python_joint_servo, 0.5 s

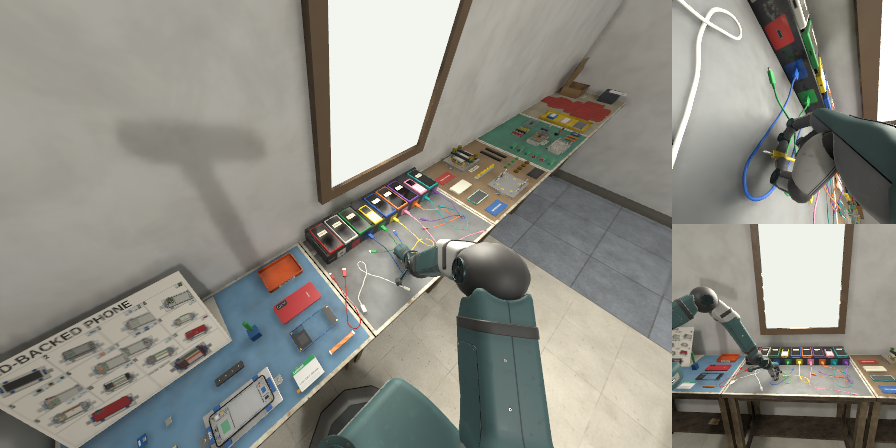R joints -45 59 96 -20 -38, 517 440 10, 42 -10 -90, 28 96 2, 0, tips 17 34 107, 24 52 108, 7 45 62. Torso joints 698. Base. Head 52 50. Camera -13 234 825, 40 51 -77, 79 -62 0
arm.servo_j([-0.781, 1.023, 1.676, -0.341, -0.655])
arm.gripper.move(0.000)
arm.move_thumb(0.017, 0.034, 0.107)
arm.move_index(0.024, 0.052, 0.108)
arm.move_middle(0.007, 0.045, 0.062)
torso.move(0.698)
base.move(0.000, 0.000, 0.000)
head.move(0.908, 0.873)

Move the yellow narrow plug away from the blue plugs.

arm.servo_j([-0.781, 1.078, 1.650, -0.392, -0.701])
arm.move_thumb(0.019, 0.045, 0.100)
arm.move_index(0.021, 0.041, 0.102)
